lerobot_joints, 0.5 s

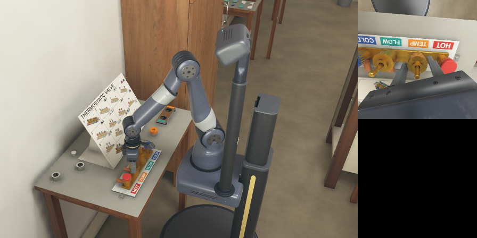R joints -33 25 109 0 46 -167, 349 189 65, 0 0 -100, -35 94 0, 54. Torso joints 485. Base. Camera -205 1280 1218, 25 -77 -59, -95 -32 3
{"j1.pos": -33.1, "j2.pos": 24.7, "j3.pos": 109.3, "j4.pos": 0.0, "j5.pos": 46.0, "j6.pos": -167.3, "grip.pos": 49, "t1.pos": 484.8, "forward.pos": 0.0, "left.pos": 0.0, "turn_left.pos": 0.0}

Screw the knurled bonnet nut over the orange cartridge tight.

{"j1.pos": -33.1, "j2.pos": 24.7, "j3.pos": 109.3, "j4.pos": 0.0, "j5.pos": 46.1, "j6.pos": -133.3, "grip.pos": 34, "t1.pos": 484.8, "forward.pos": -0.2, "left.pos": -0.2, "turn_left.pos": 0.0}
